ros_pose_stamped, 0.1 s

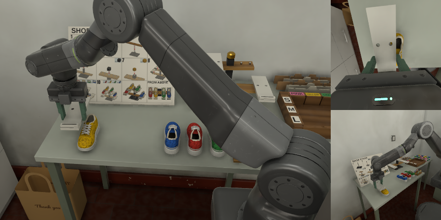R 424 570 93, 0 1 -100, 5 -100 -1, 57. Base. Camera -324 223 687, 80 5 -60, 6 -100 0
pose: {position: {x: 0.4242, y: 0.5702, z: 0.0927}, orientation: {x: -1.000, y: -0.023, z: 0.001, w: 0.003}}
gripper: {position: 0.0570}
base: {forward: 0.0000, left: 0.0000, turn_left: 0.000}

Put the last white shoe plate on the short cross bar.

pose: {position: {x: 0.4409, y: 0.5227, z: 0.1108}, orientation: {x: -1.000, y: -0.022, z: 0.001, w: 0.000}}
gripper: {position: 0.0460}
base: {forward: -0.0001, left: 0.0000, turn_left: 0.000}
